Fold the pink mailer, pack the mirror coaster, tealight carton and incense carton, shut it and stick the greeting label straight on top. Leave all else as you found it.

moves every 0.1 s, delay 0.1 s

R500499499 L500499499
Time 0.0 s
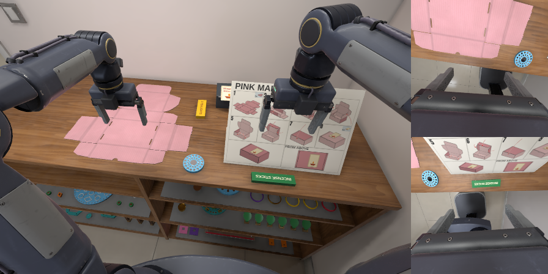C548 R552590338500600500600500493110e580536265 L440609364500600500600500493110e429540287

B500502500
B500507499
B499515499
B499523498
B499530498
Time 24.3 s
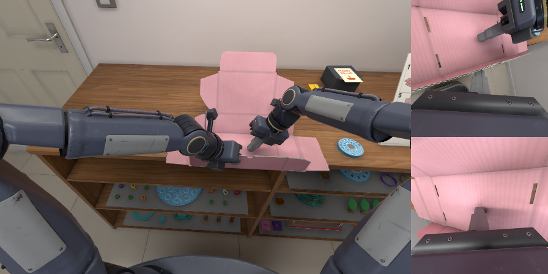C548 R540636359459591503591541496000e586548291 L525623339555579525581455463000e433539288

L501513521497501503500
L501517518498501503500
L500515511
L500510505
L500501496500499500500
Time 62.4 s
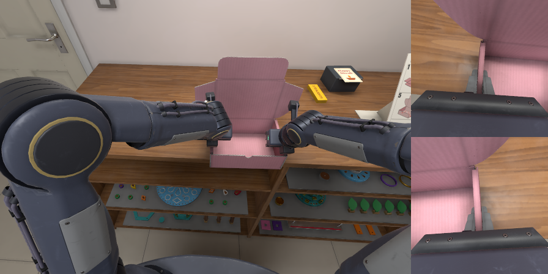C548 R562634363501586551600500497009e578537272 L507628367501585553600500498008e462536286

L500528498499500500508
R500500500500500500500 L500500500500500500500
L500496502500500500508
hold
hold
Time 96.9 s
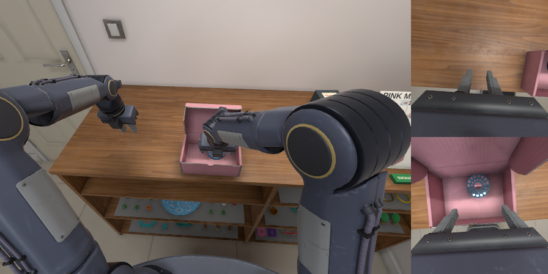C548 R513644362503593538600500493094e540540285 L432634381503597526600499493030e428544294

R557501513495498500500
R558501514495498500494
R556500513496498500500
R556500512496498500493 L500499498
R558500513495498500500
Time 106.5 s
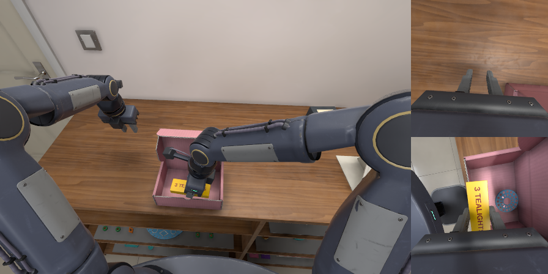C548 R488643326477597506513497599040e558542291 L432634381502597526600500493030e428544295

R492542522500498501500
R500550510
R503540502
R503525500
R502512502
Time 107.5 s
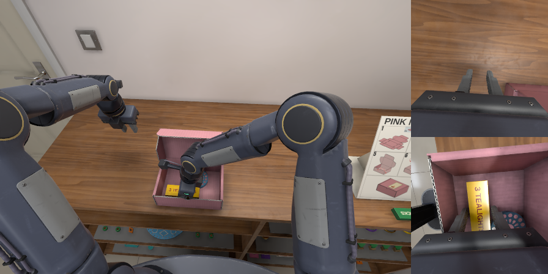C548 R482668335476597505508497600048e545555309 L432634381502597526600500493030e428544294

hold
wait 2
R501480499
R501460498
R501454494
R500457490
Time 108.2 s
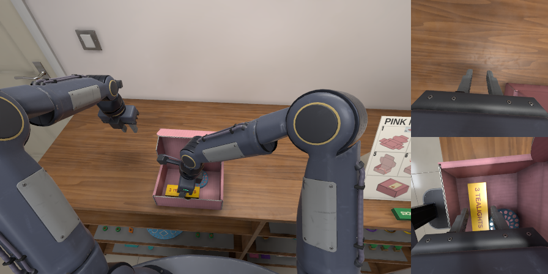C548 R482659335476597505508497600048e549551305 L432634381502597526600500493030e428544294

R498464478
R502473468500500500496
R526487472
R551499482
R563504487
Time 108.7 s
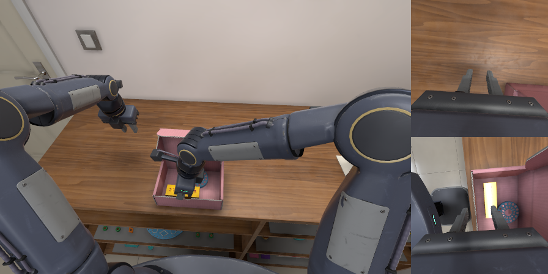C548 R486643324476597506508496600048e558542292 L432634381502597526600499493030e429544295

R563505487499499500500
R563505486
R563504486
R563504487
R562504487
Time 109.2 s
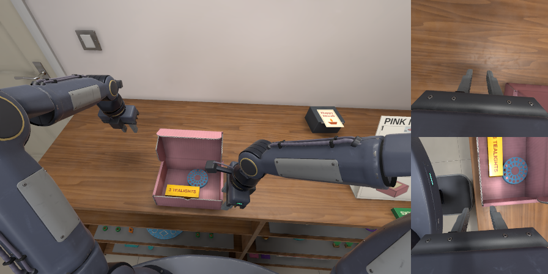C548 R520645317475597505507497600044e579538274 L432634381502597526600500493030e428544295

R563504487499499499500
R561504487
R563504487
R562504487
R563504488
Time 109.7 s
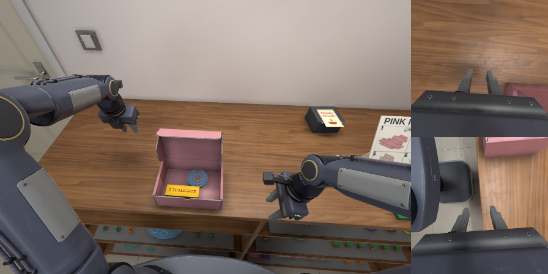C548 R554648311475597504506498600044e584537254 L432634381502597526600500493030e428544295

R563504492499499499500
R564504496
R563504500
R565505503
R564505505
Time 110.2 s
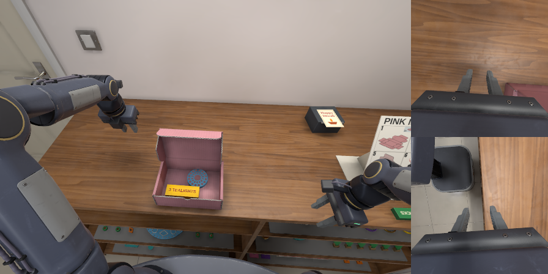C548 R588650307475597503505498600044e586537253 L432634381502597526600500493030e428544295

R564504506
R563504506499499499500
R564504506
R563505506
R563504506
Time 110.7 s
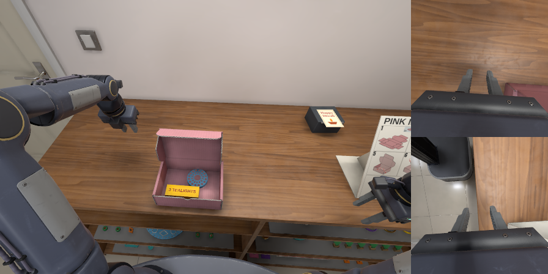C548 R623652310475597502504499600044e598545265 L432634381502597526600500493030e428544295

R563504506
R561504506
R562504506500499500500
R558504506
R553504505500500499500
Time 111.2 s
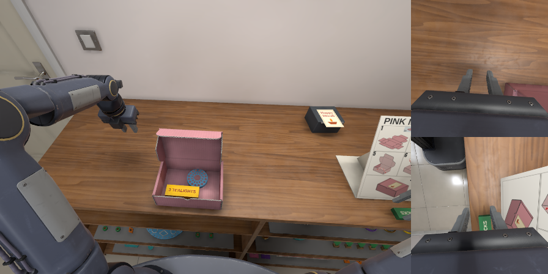C548 R658655314475597501504500600044e614562275 L432634381502597526600500493030e428544295

R536502503
R515500501
R502499500
hold
R499499500
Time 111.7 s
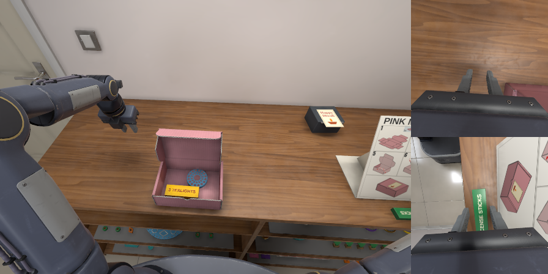C548 R674656315476597501503500600044e622576279 L432634381502597526600500493030e427544295

R500507500
R502519499
R502524499
R500522499
R499517499
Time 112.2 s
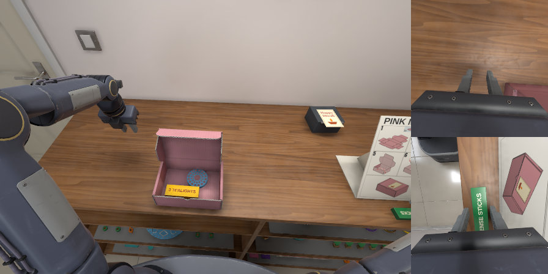C548 R675663315476597501503500600044e624580280 L432634381502597526600500493030e427544295

R499511499
R499506499
hold
hold
hold
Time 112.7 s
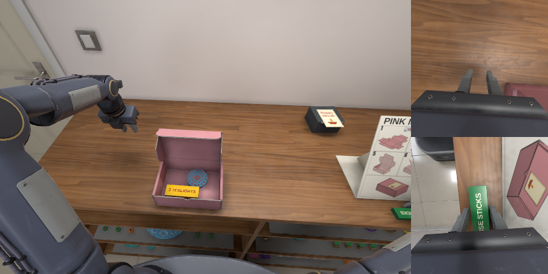C548 R675669315476597501504500600044e625583280 L432634381502597526600500493030e427544295

hold
hold
R498498500
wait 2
R499499499500500500460
R499499499500500500460
R499499499500500500460
hold
R499499499500500500461
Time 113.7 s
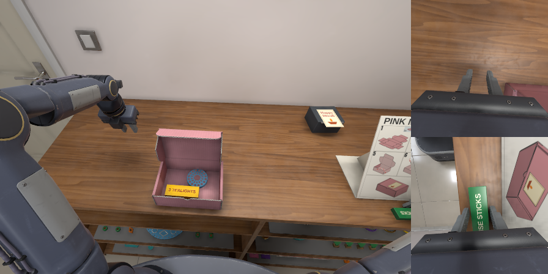C548 R675669316476597501504500600039e625582280 L432634381502597526600500493030e427544295

hold
hold
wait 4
R493473499
R484451498
R465456497
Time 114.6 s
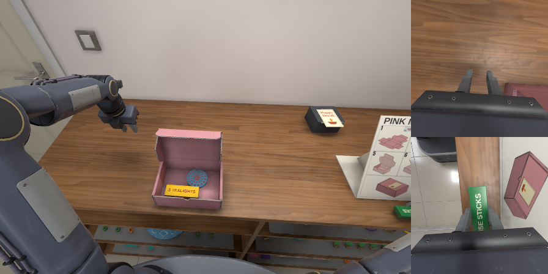C548 R673662315476597501504500600034e623579280 L432634381502597526600500493030e427544294

R448475496
R438485496e466454487
R437490495500501500500e467461486
R436492495e468466483
R436492495
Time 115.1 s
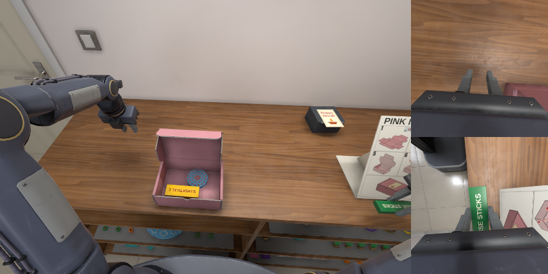C548 R643651314477597501505500600034e607554272 L432634381502597526600500493030e428544295

R437492495501500501500
R437492496
R436492496
R437492495
R437493495500501500500
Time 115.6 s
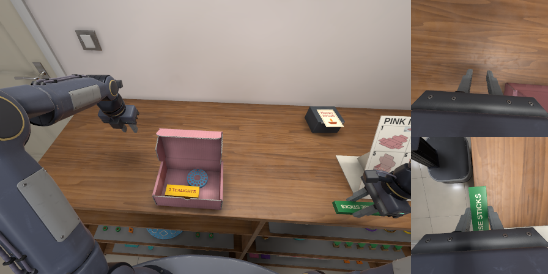C548 R609647312476597502505499600034e592541260 L432634381502597526600500493030e428544295

R436493495
R436492495
R438492496501500501500
R437492496
R436493496
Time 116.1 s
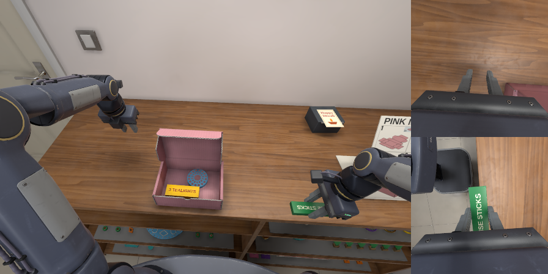C548 R574643309477597503506498600034e583536248 L432634381502597526600500493030e428544295

R437493498
R438494501500501501500
R437497505
R437499509
R438500513
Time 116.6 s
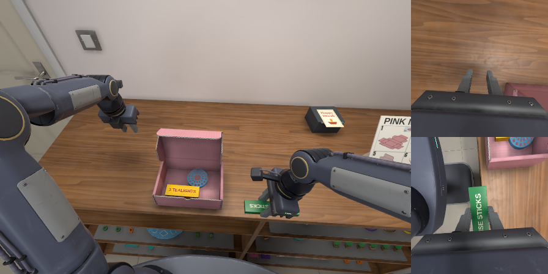C548 R540641310477597503507498600034e583536252 L432634381502597526600500493030e428544295

R438500515501500501500
R437501516501501501500
R436501517
R437501517
R441503518501500501500
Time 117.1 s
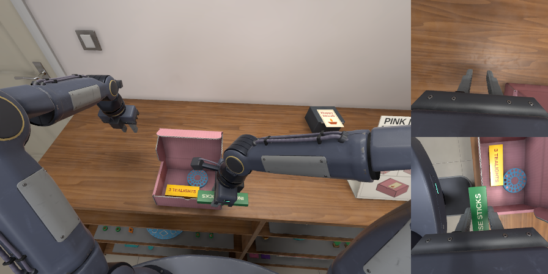C548 R505642318477597504507498600034e575539279 L432634381502597526600500493030e428544295

R448507526
R459514533501501501500
R479533528
R495547519
R501540510
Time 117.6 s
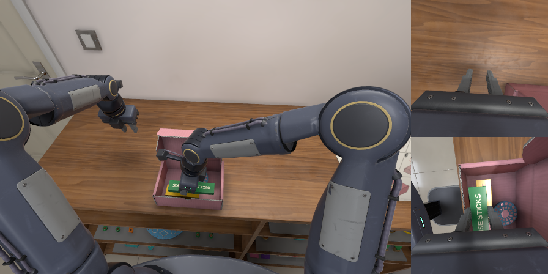C548 R484653331477597505508497600034e556547300 L432634381502597526600500493030e428544294

R502526504
R502512503
R502506503500500500510
R502503502500500500508
hold
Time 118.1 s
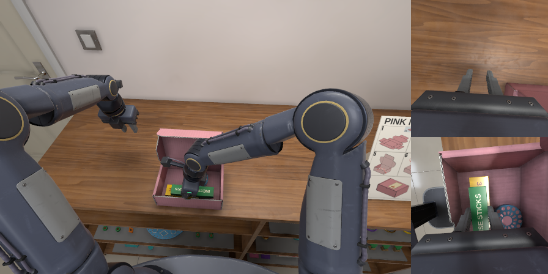C548 R485663334476597505508497600034e551553307 L432634381502597526600500493030e428544294

hold
hold
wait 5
R502500499
hold
hold
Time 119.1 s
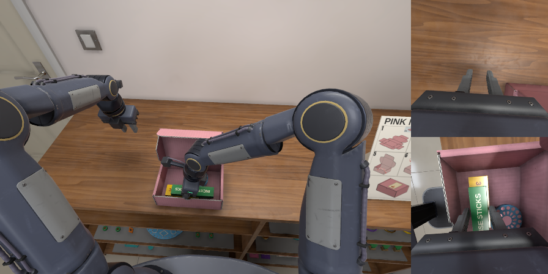C548 R485664334476597505508497600042e551553307 L432634381502597526600500493030e428544294

hold
R501474497 L505496495493487493540
R501450493 L510494491485474485540
R499449478 L512492489483470482540
R501461466500502500488 L512493490482470482540
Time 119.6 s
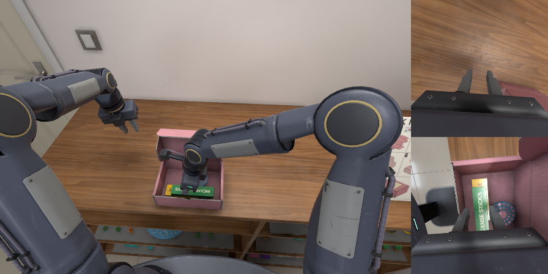C548 R485650332476597506508496600042e555549302 L435633378512598513597486519034e428545297

R520476478500517500500 L512492490481470483539
R540487498499533501500 L512492491480471484500
R550491507499540501500 L513491491479471484500
R551492507499540501500 L513490491478472484500
R551492507500540501500 L513490490477473484500
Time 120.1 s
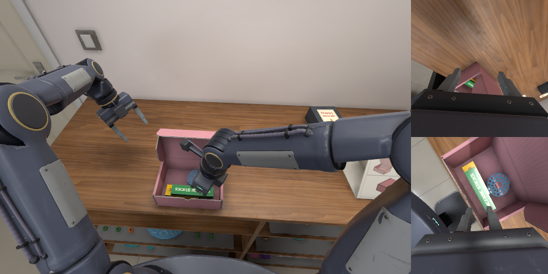C548 R502640327480597516554497584030e564538283 L441628374541591492563478575080e427550304

R552492507500541501500 L513490491476474485500
R552492507499541501500 L513489491474475485500
R552493506499540500500 L513490491473477484500
R552492506500541500500 L513490491472479483500
R548493505500537500500 L514490491471482483500
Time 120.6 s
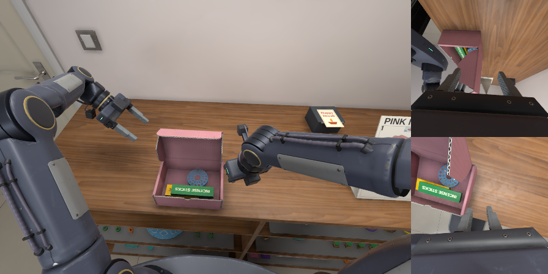C548 R530636331495597525598500521030e573535267 L448623369572566479518511598080e424556309

R529496502500522500500 L514490491470484483500
R511498501500508500500 L514490491469484482500
L513490492468484482500
L512489493469484482500
L512489494469484482500
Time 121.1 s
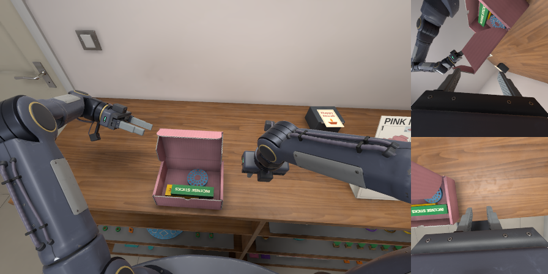C548 R541634333501597526600500493030e575534262 L455618365595524479501563578080e419562313

L511490495472486484500
L507494497483492490500
hold
L500499499499499500500
hold
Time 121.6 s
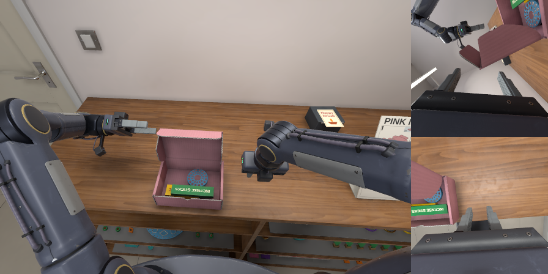C548 R541634333502597526600500493030e575534262 L459614364600500492505585553080e416563312

hold
L514500497499500500500
L528500496497500500495
L537499495
L536500494500500501470
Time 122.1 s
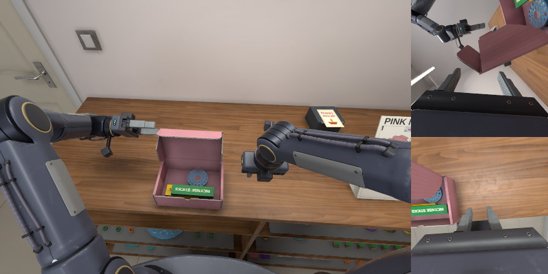C548 R541634333502597526600500493030e575534262 L466615363600500492504586550080e418561311

L527502491503500501500
L515504489507501500465
L506504487515502500500
L502505485523503500485
L500506484527503502500
